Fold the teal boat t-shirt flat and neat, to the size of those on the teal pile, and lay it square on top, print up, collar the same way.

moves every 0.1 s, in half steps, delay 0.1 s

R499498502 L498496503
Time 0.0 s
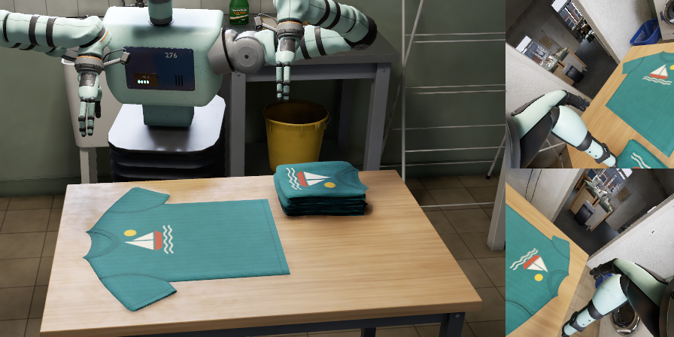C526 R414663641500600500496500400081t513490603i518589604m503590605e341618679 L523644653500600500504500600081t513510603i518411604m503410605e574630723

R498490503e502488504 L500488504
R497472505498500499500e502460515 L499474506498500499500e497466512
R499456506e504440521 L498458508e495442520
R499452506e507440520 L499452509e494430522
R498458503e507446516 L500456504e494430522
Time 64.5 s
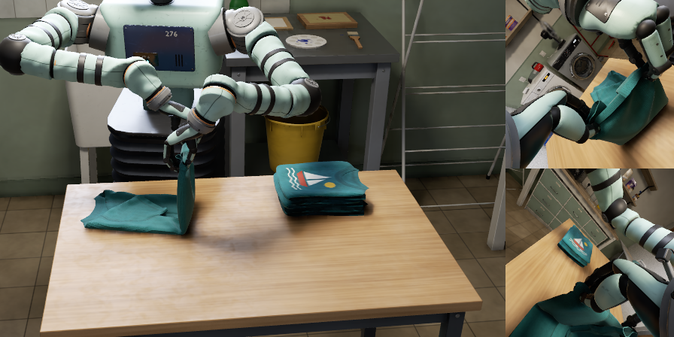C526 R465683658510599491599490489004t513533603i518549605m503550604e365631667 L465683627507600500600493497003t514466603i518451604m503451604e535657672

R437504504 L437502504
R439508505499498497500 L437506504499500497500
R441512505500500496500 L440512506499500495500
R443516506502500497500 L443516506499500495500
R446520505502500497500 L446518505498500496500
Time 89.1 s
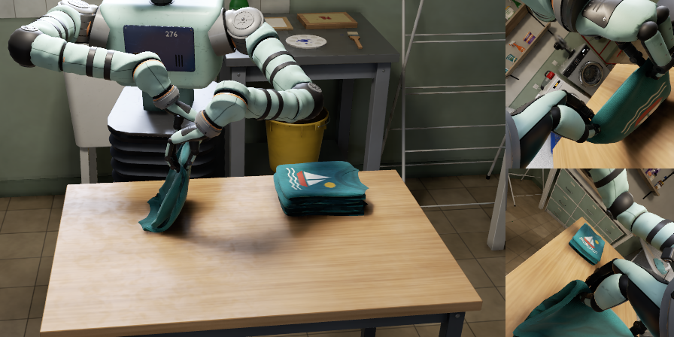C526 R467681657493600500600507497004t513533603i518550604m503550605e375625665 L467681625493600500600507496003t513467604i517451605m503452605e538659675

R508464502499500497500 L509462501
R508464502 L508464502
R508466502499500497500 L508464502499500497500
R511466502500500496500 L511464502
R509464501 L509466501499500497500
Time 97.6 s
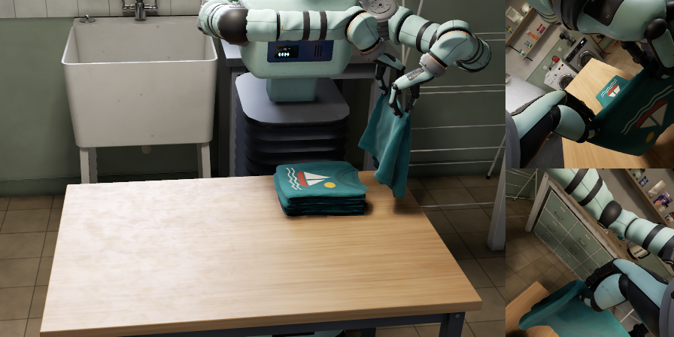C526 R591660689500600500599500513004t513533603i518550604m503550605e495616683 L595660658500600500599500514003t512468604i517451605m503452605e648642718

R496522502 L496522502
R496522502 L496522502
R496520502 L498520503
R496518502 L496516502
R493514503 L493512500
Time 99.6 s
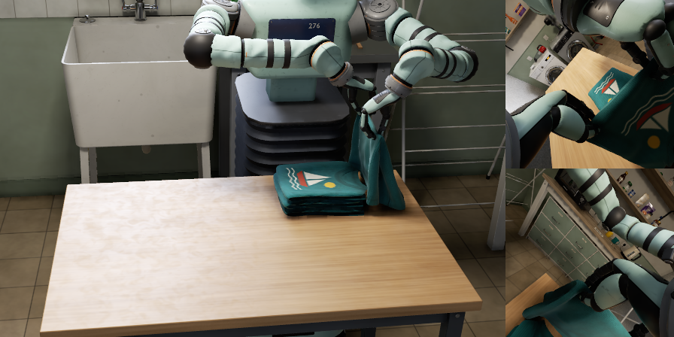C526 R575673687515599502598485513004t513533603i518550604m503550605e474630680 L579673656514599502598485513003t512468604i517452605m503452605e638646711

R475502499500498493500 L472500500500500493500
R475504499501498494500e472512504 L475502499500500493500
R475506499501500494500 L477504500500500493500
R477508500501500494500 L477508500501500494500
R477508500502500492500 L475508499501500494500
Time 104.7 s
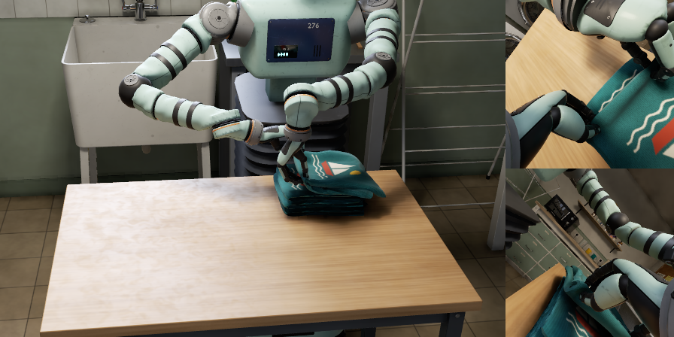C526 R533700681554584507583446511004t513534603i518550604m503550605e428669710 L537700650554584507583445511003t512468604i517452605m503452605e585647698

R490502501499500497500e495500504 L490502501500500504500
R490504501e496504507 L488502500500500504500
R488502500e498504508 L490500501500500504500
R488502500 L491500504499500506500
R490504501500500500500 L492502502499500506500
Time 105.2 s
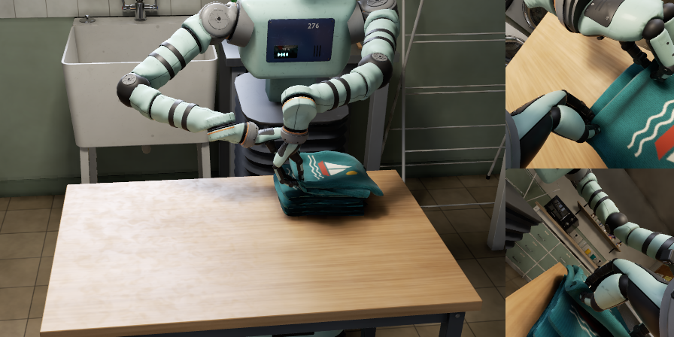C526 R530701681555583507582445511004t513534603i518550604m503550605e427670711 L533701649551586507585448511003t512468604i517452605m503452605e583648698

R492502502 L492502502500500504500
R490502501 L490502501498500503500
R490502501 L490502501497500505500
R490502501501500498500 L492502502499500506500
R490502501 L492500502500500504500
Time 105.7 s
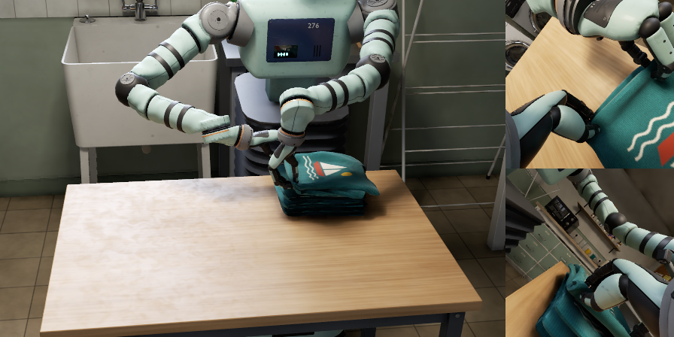C526 R527703680555583507582444511004t513534603i518550604m503550605e426670714 L530703649547588506587453512003t512468604i517452605m503452605e581649699

R493502500 L492500502500500504500
R492502502 L495500501500500504500
R492502502 L495502501499500506500
R493502500 L492502502
R493502500499500497500 L492502502498500503500
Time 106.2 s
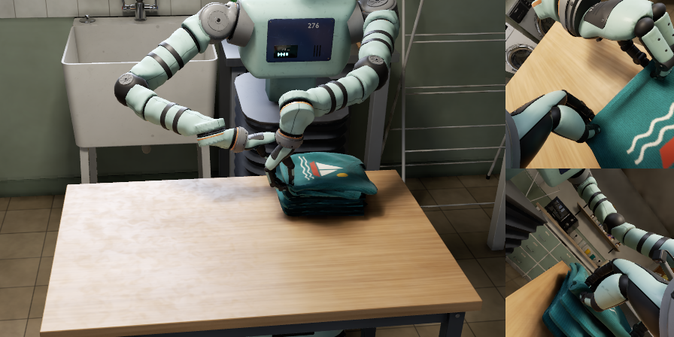C526 R524704680556583508582444511004t513534603i518550604m503550605e424671716 L528704649543590506589456512003t512468604i517452605m503452605e580650699

R492502502 L493500503499500506500
R492502502 L495500501
R493502500 L495502501500500504500
R495502501 L496502502
L498500503499500502500
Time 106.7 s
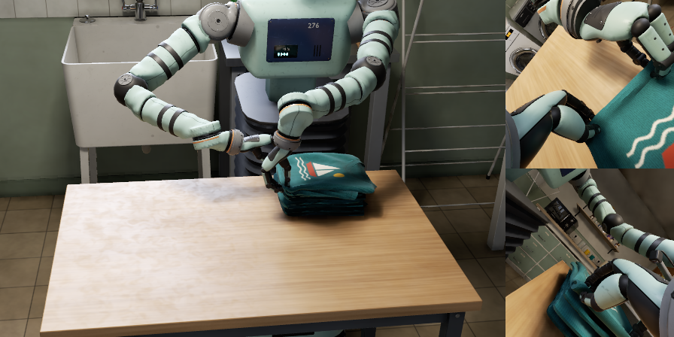C526 R522705680557582508581442511004t513534603i518550604m503550605e424672717 L525705648540592505591460512003t512468604i517452605m503452605e579651700

L501500503499500502500m501505498
L501500503
hold
L501498503499500502500t502487495
R499496502500500504500 L501498503499500506500t501492497i501506498m500503498
R499496502499500506500t501510496 L501496503499500509500t500501500i501499500m500498500
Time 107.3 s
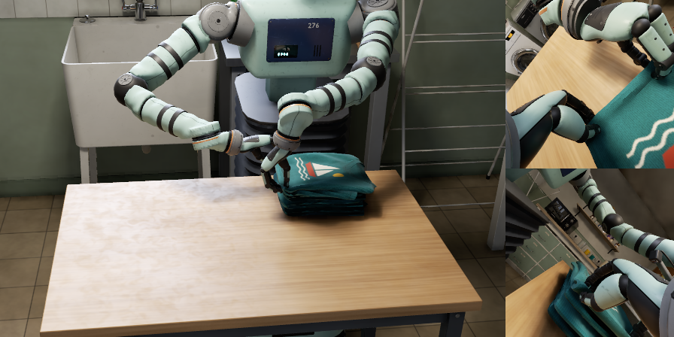C526 R521706680557582508581443511004t513533603i518550604m503550605e424672718 L525705648539592505591461512003t513468604i517452605m504452605e579651700

R500496500499500509500t500504499i500495499m500497499 L501496503498500511500t500505501i501496500m500496500
R500494500499500509500t500494501i500503501m500503500 L501496503498500511500t500507501i500495500m500495500
R499494502498500508500t500490501i500505501m500505500 L501496503499500509500t500509501i500493500m500493500
R501494503498500508500t500491501i500506500 L501496503499500509500t500507500i500496500m500496500
R501494503499500509500t500489501i500509500m500507500 L501494503499500509500t500510500i500494500m500494500
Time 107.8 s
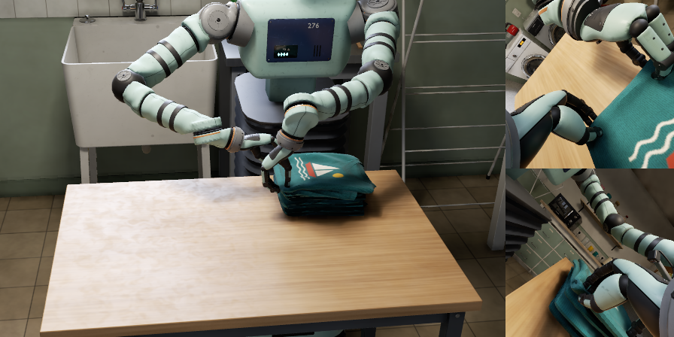C526 R521705679551586507585449511011t513529604i518552605m503553605e423668716 L524705648531595504594469513015t513474605i518447605m504447605e584653699

R501494503499500509500t500495500i500504500m500503500 L502494504499500509500t500507499i500497500m500498500
R499494502499500509500t500494500i500506500m500506500 L502496504498500508500t500508499i500494500m500494500
R499494502499500509500t500497500i500502500m500503500 L502496504499500506500t500502500i500497500m500497500
R499494502498500508500t500494500i500505500m500506500 L501494503500500504500t500503500i500494500m500494500
R499496502498500508500t500496500i500503500 L501494503500500504500m500495500
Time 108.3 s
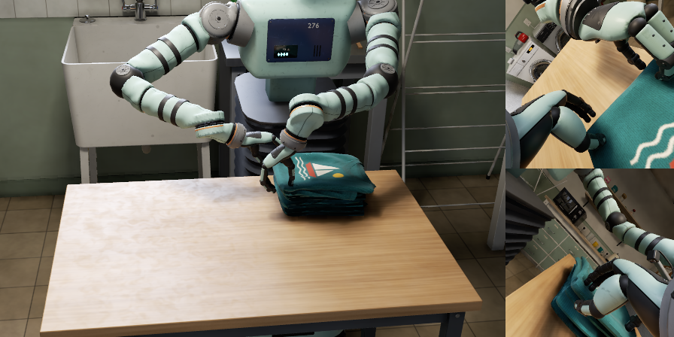C526 R520705679544590506589456512029t513519604i518561605m503560605e422664713 L524705648524597503596476513032t513484604i518440605m504440605e587655699

R499494502499500509500t500494500i500506500m500506500 L501494503499500506500t500504500i500494500m500494500
R501494503499500509500t500497500i500503500m500503500 L502494504499500506500i500497500
R501494503499500509500t500494500i500506500m500506500 L502494504499500506500t500505500i500495500m500495500
R501490503498500511500 L503492502499500506500
R502484504498500511500 L503484502500500507500
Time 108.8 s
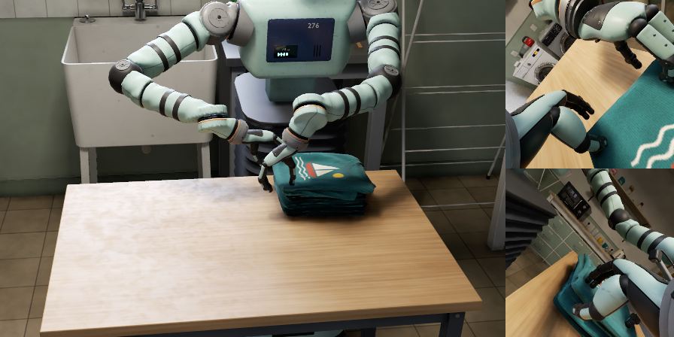C526 R519704679536593505592463512042t513512604i518566605m503567605e422660711 L523704648519598502597481513043t512488604i518433605m504433605e590656700

R504478505498500511500 L503478502499500509500
R504470505497498512500e505464480 L506470501499500509500
R506464506499498513500 L506464501499500509500
R508462507500500512500 L507462500499500509500
R506464506498500511500 L507466500498500508500
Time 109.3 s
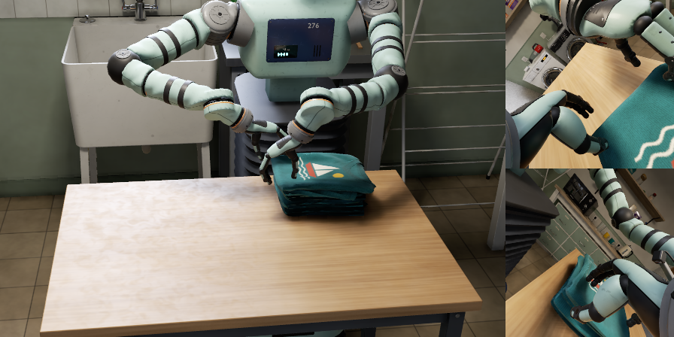C526 R519698680525597504596474513048t513509604i518570605m503570605e423651706 L524698648511599502599489513047t512491604i518431605m503430605e594656699

R505472508498500511500 L508472498498500508500
R507482509498500511500t500501500i500499500m500499500 L511482497m500501500
R508490510498500508500 L510492499500500504500
R512496512499500506500m500498500 L514496497t500499500i500501500
R515496514500500507500t500501500i500499500 L521496496501500503500m500501500
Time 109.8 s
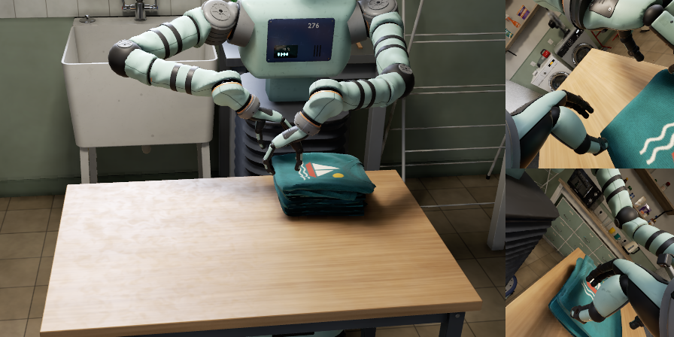C526 R520692681516599502598484513047t513509604i518569605m503570605e425645703 L526692647505600500599495513047t512491604i518431605m503431605e598655699

R521496515499500509500t500502500m501500500 L526496495501500503500t500498500
R526498518498500508500t500507500i500496500m500499500 L529498494499500502500t501494500i500504500m500502500
R530498520499500506500t500501500i500499500 L533498492499500502500t500499500i500501500m500501500
R533498522499500506500t500506500i500496500m500497500 L537498489499500502500t500494500i500504500m500502500
R535498523499500506500t500499500i500500501m500500501 L541498490499500502500t500500501i500501500m500501500
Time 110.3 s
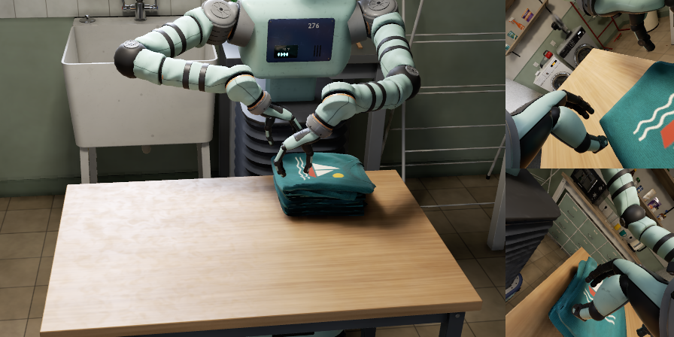C526 R526693685509600501599491513041t513514604i518567605m503568605e430644698 L533692644503600500599497513042t513487604i518433605m504433605e602656700

R539496525499500506500t500504500i500497500m500499500 L546498490499500502500t500496500i500503500m500502500
R544498528500500504500t500499500i500499500m500498500 L549498487501500503500t500501500i500501500
R547498530500500504500 L552498487
R548498529500500504500t500499500m500497500 L555498486t500501500m500502500
R552500531500500504500 L558500485
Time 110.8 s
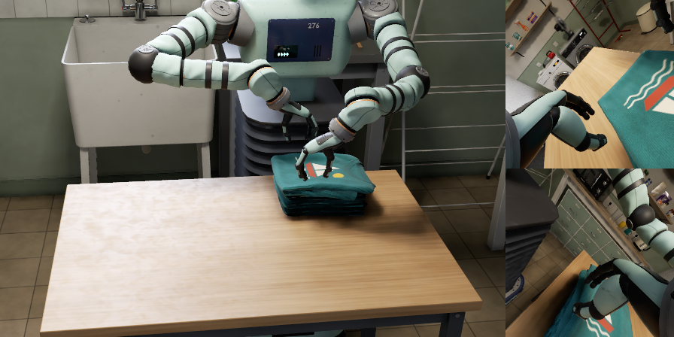C526 R537693692503600501599496513038t513515604i518564605m503566605e440644691 L545693640501600500599499513038t513486604i518435605m504434605e608657701

R552500533t500501500i500499500m500499500 L559500484t500499500m500501500
R554500534499498502500t500506499i500496499m500499499 L561500483499500502500t500494500i500504500m500502500
R545500529t500501500i500499500m500499500 L553500485t500499500i500501500m500501500
R525498517 L529498494
Li500499500
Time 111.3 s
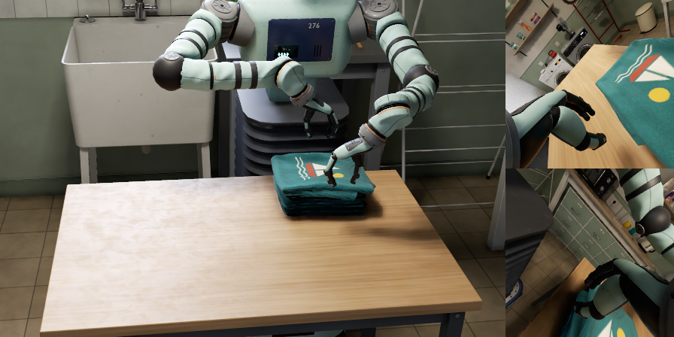C526 R551694700500600500599500514033t513517604i518562605m503563605e456646684 L561694635499600500599500513033t513483604i518438605m504437605e613656702

R498496503500500500500
hold
hold
R499514502500496500500 L498514503500494500500
R497530501500492500500 L495530504500488500500
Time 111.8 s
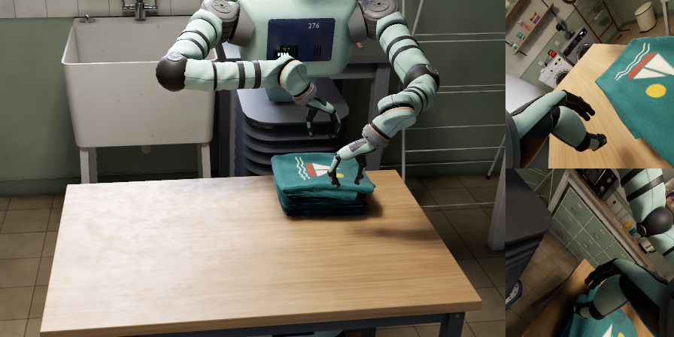C526 R552694701500600500599500514035t513516604i518563605m503563605e457646684 L562694634500600500599500513035t513485604i518437605m504437605e614656702

R496534502500492500500 L494532506498488499500
R496530502500492500500 L494530506498488499500
R497528501498492499500 L497528505500488500500
R497526501498492499500 L497526505500490500500
R497522501500494500500 L497522505500492500500
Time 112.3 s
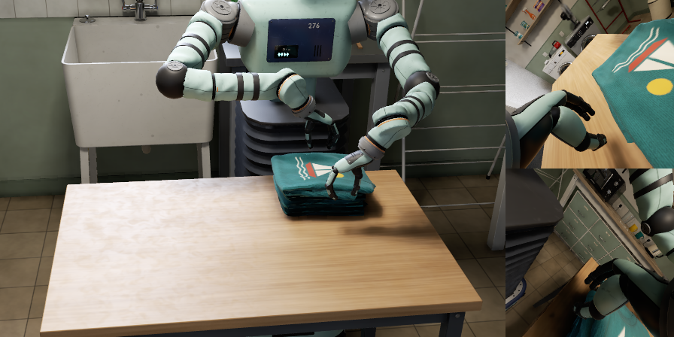C526 R551703700500600500598500521035t513516604i518563605m503563605e456652685 L561703635500600500597500525035t513485604i518437605m504437605e615662704

R497520501500496500500 L497520505500494500500
R499518502 L497518505
R499516502499498502500 L497514505500498500500
R500512500 L499512506
R500510500 L500510507
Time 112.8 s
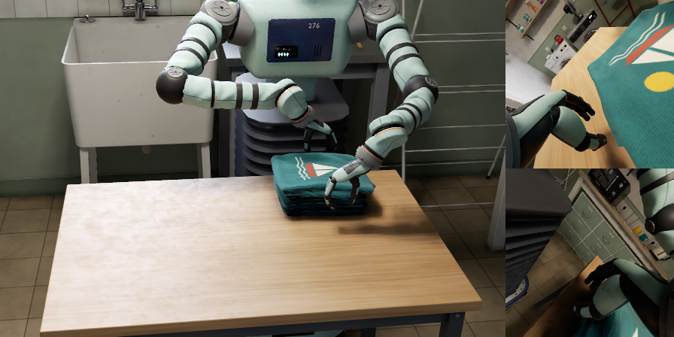C526 R550709700500600500597500525035t513516604i518563605m503563605e456656686 L560709635500600500596500529035t513485604i518437605m504437605e615665705

R500510500 L499508506
R500508500 L499508506
R501504498 L500506507
R501502498 L500502507
R499500497 L499498509
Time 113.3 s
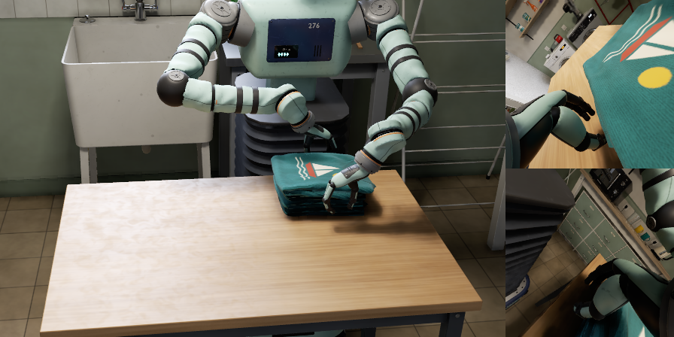C526 R550712699500600500597500525035t513516604i518563605m503563605e457658687 L560712637500600500596500529035t513485604i518437605m504437605e615667706

R500498496 L499496509
R500496496 L498496511
R500494496 L498496511
R501494494 L500494512
R501494494 L500492512
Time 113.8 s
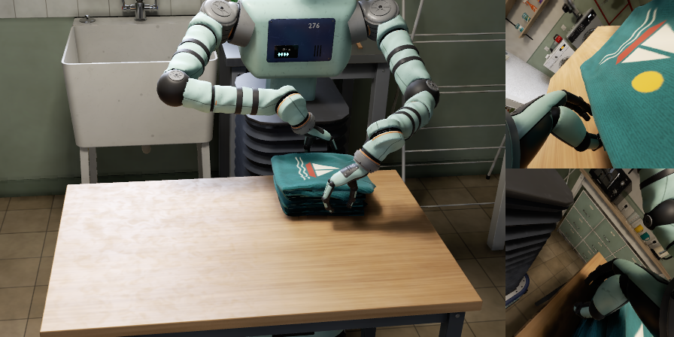C526 R550712698500600500597500525035t513516604i518563605m503563605e457658687 L559712639500600500596500529035t513485604i518437605m504437605e616668707

R501494494 L499494513
R501494494 L497494512
R502494497 L498492511
R502492497 L500492512
R500492496 L499492513
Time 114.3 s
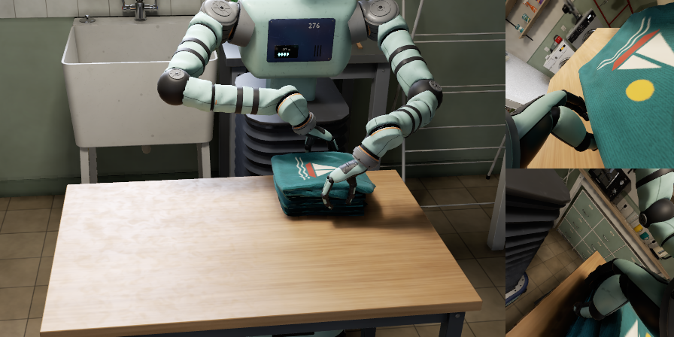C526 R551711695500600500597500525035t513516604i518563605m503563605e457657686 L559711641500600500596500529035t513485604i518437605m504437605e619668708

R499492497 L498490511
R499492497 L498490511
R500492496 L498492511
R500492496 L498494511
R500494496 L498496511
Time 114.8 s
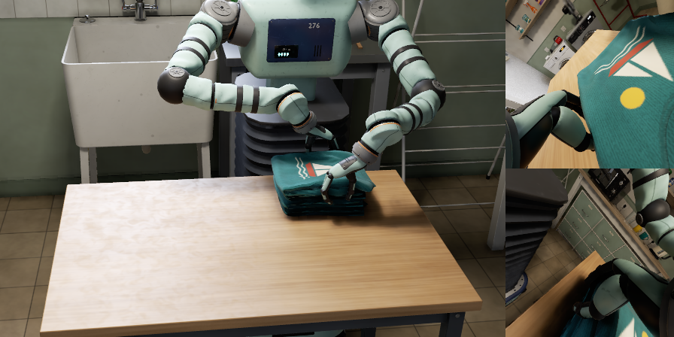C526 R551710694500600500597500526035t513516604i518563605m504563605e457656686 L559710644500600500596500529035t510484604i518437605m504437605e621669709

R501496494 L498496511t505501501
R501496494 L498496511t507501501
R501496494 L498496511t510501501
R500496493 L498496511t512501501
Rm497498499 L498498511t514500500i500501500
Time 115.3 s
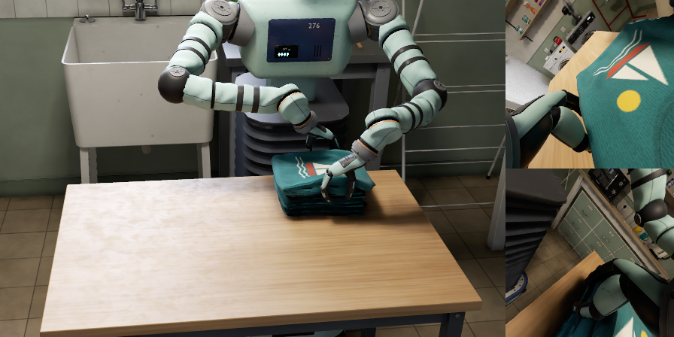C526 R551709693500600501597500526036t513516604i518563605m506565606e458655686 L558709645500600500596500529035t505484604i517436605m504437605e622669710

R500496496498502499500m496497499 Lt515500500
Rm496496499 Lt517500500
R500498493t499499500 Lt518500500i501502500
R500498493m497495499 Lt519500500
Rt498499500 Lt521500500
Lt522499500
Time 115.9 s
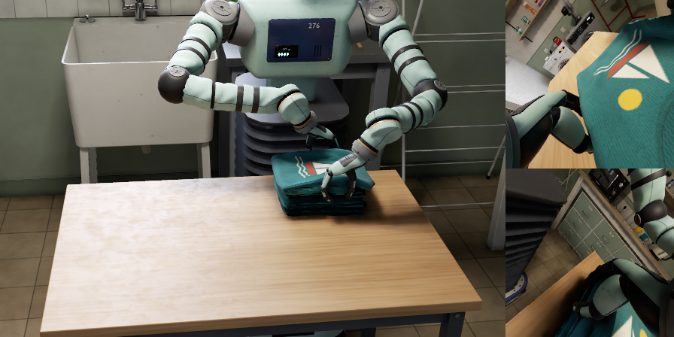C526 R551709693500600501596500527036t513516604i518563605m505565606e458655686 L559709645500600500596500529036t506485603i518436605m504437605e622669710

Rm496495498 Lt523499500i500502500
Rm496494498 Lt524499500
Lt524499500
Lt525498499i500499500
Rt497500500 Lt526498499
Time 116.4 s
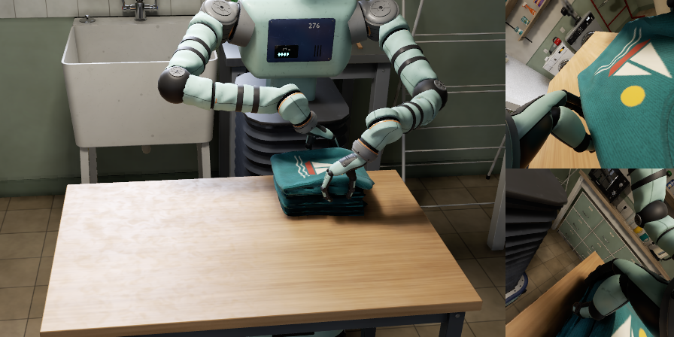C526 R551709694500600501596500527036t514515604i518563605m505564605e458655686 L559709645501600500596500528035t507485604i518438605m504437605e622669710

Rm496495499
Rt496501500 Lt527498498
R501496491m495495499 L495498509t527497498
R499496497 L495498504t528497498
R498496503t495502500 L497498498
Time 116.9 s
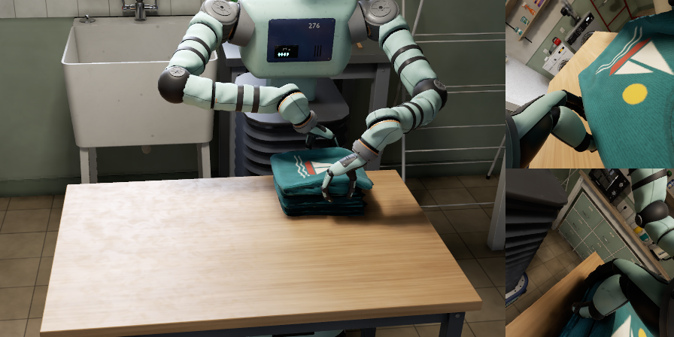C526 R551709694500600501596500527036t514514605i518563605m504563605e458655686 L559709644501600500596499528035t509485604i518437605m504437605e622668710

R499496506 L499498495t526497497
R498496508 L499498495t521497497
R498496511t498502499m497499499 L499498495t516498498
R498498511m498500499 L498496492t512500498
R498498511 L501496491t507501499
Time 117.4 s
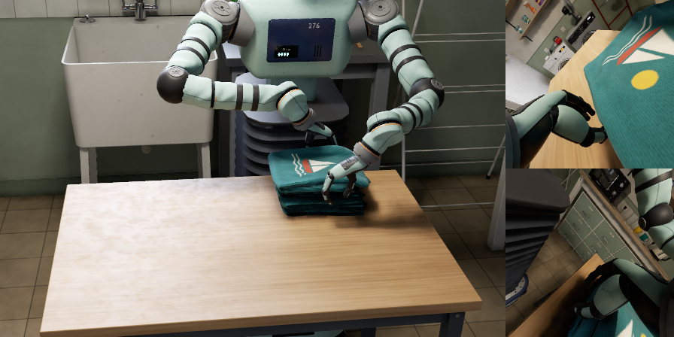C526 R551709697500600500597500526033t510516605i518563605m500559604e457656686 L559709641500600500596500529032t528482603i518437605m504437605e620668708

R498494511t502499500m500502500 L502494489t501502500
R498490511m503503501 L502490489t491503502
R500484512 L502484489t485503502
R500476512t501499500m503502501 L502474489t485502502
R498468511 L501466491
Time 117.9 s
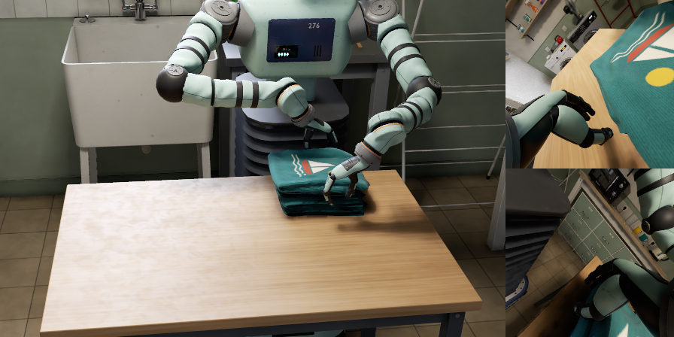C526 R550707699500600500597500525034t512516604i518563605m502562605e456655686 L560707638500600500596500529035t523485604i518437605m504437605e617666706

R498460511 L502458492t492500500
R499454509t501500500 L501452494
R500448507 L500448493
R499452506 L501452494
R500472504 L502470497
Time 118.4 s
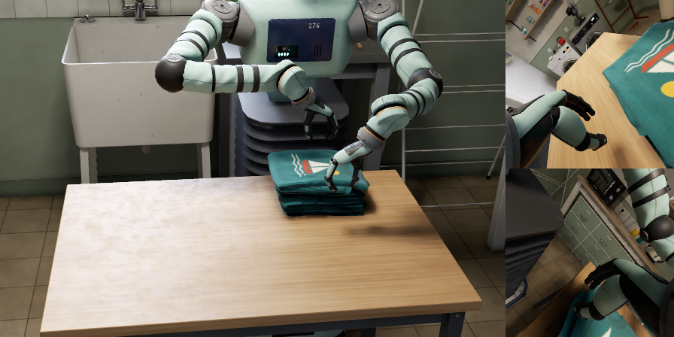C526 R550695701500600500597500525035t513515604i518563605m503563605e456647684 L560695635500600500596500529035t513485605i518437605m504437605e617659704

R501490503 L500488500
hold
hold
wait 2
R502498501i500499500 L503496507t500499500
R521498492499504502500t500501500 L519498523499506502500
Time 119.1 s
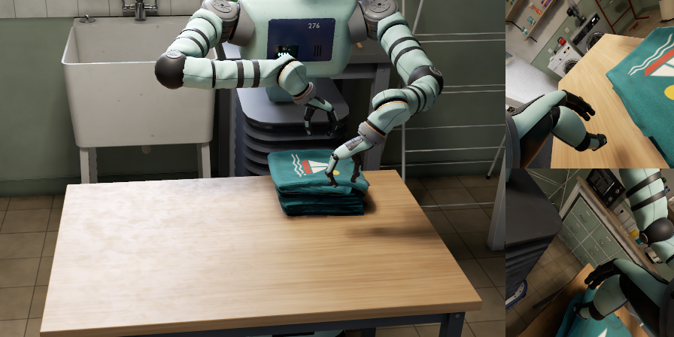C526 R550693701500600500597500525035t513515604i518563605m503563605e456645684 L560693634500600500596500529035t513485604i518437605m504437605e616657703

R540500484499508502500t500500501 L534500541499512502500i500501500e546510520
R547502484499510502500t500505500i500497500m500499500 L538502546500512504500t500499500m500501500
R545504483498510503500t500502500i500499500 L536504545500512504500m500501500
R540506484498508503500t500504499i500497500m500498500 L531506542501512503500t500495500i500503500m500502500
R533508484499506502500t499500500i500499500m501500500 L526508539501510503500t500498500i500501500
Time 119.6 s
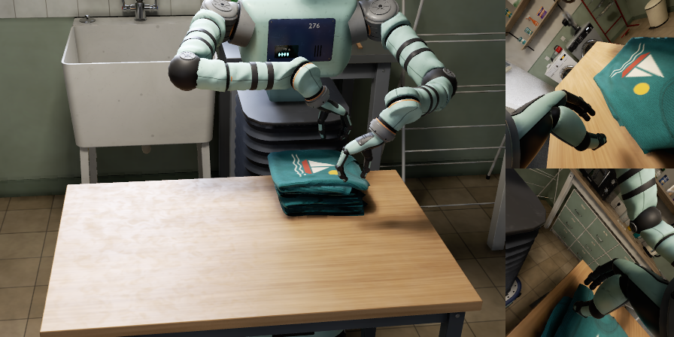C526 R560694697498600500598502519031t513518605i518561605m503562605e466645681 L568694644498600499598502521034t513484605i518438605m504438605e628661709

R526510488499506502500t500499500i501500500m500499500 L521510536501508503500t500495499i500503499
R523510488499506502500i500501500m500501500 L517512531501506503500t500499500i500501500
R520512491t500500501m500499500 L514512527501504503500t500501500m500501500
R514514492499502502500t500501500 L509512524
R510516492t500501500 L504516521501502503500
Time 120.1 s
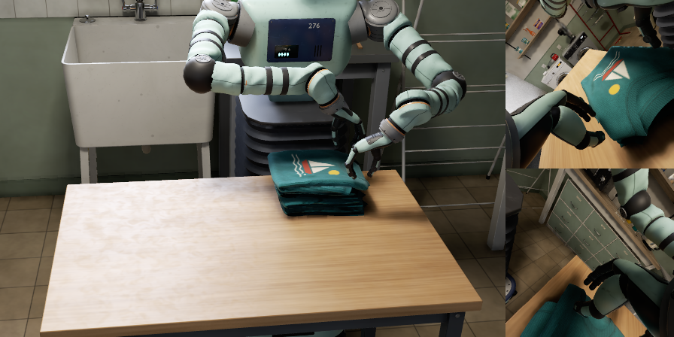C526 R567698693495600500599505514031t513518604i518561605m503562605e474646681 L573697652495600499599505514028t513480604i518440605m504439605e636665715

R507520492499500502500 L500520519
R503522495499500502500 L500524516
R502522497 L500522512
R501518498 L500518507501500503500
R499512502 L498512503
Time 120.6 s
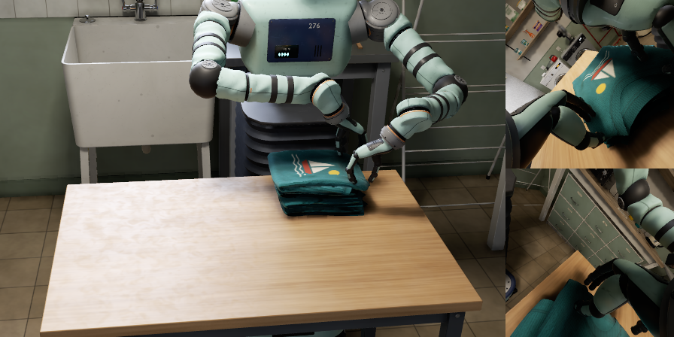C526 R570704691493600500599507514029t513519605i518561605m504561605e477650681 L574704656494600499599506514029t513482604i518440605m504440605e638669719

R498510503 L498510503500500500500
R499508502 L499508502
R499508502 L499508502i500499500
R499510502 L499510502
R498510499500500500500t501500500 L500510500i500498500m500499501
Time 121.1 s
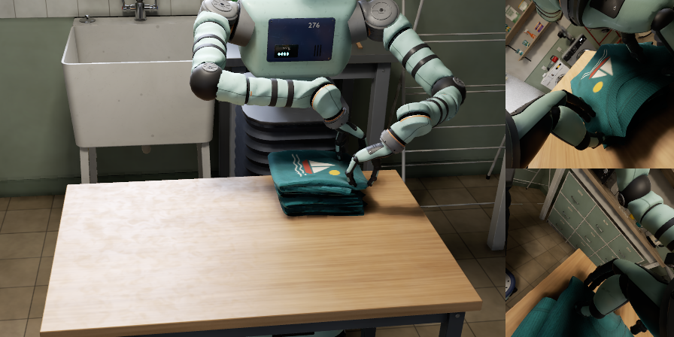C526 R570706691493600499599507513030t512518604i518561605m504561605e478652682 L574706657492600499599508514028t513482604i518441605m504441605e637671720

Lm500498501
Li500498501
hold
Rt501502500i500498500 Li500497501m500497501
R497504501500500496500t501506499i500495499m500498499 L500504500500500496500
R497500501501500494500t501511498i500492498m500496499 L497500501501500494500t500498500i500500501m500500501
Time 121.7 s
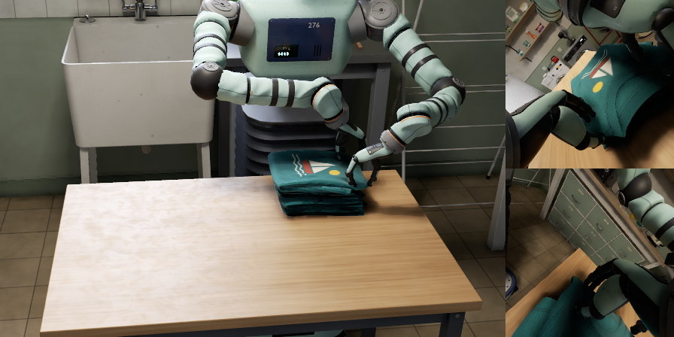C526 R570706691493600499599507513030t512518604i518560605m504561605e478651682 L574706657492600499599508514029t513482604i518441605m503440605e637671720

R496500500501500494500t502515497i500491498m500495499 Lt500494499i500503500m500501500
Rt502514497i500493498 L495502501t501488498i500507499m500503500
R495500501t501511498i500494499m500496500 Lt501483496i500510498m500505499
R495498501t501507498i500495499m500496499 L496502502i500509498
R495498501m500496499 Lt501490497i500508498m500504499
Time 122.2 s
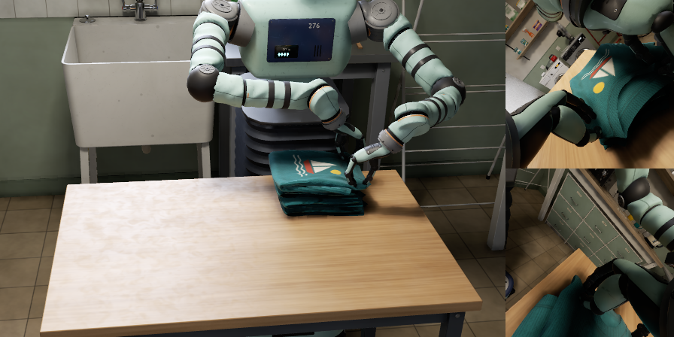C526 R569707690496600499599504513008t514532601i518550603m504556604e476653682 L573706657494600499599506514011t514469602i518447604m503445604e637670719

R493500500t500505499i500495499m500495499 L497500501i500506498m500504499
R493500500 L495500501t500496499m500504500
R493498500t500505499m500496500 L495500501i499504499
R492500502t501506498i499494498m500496499 Lt500496499m500502500
R492500502i499493498m500496499 L496500500t500496499i500504500m500503500
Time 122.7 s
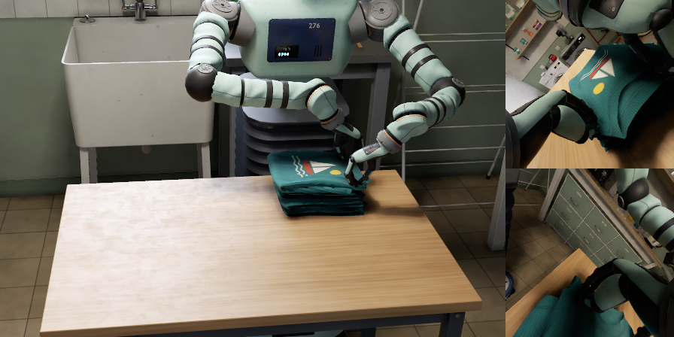C526 R568706690496600499599504513003t513535601i518549604m504552604e475652682 L573706657494600499599506514000t514463601i517453603m503450603e636670719

Rt501506498m500497499 Lt500496499i500504499
Li500504499m500502500
Rt501507498i500493498m500498500 Lt501495499i500504499m500502500
Lt501495498m500502500
R496500500i500492498m500498500 Lt501494498i500505499m500502500
Rt501508497m500498500 Lm500502500
Ri499492498m500498500 Li499505498m500502500
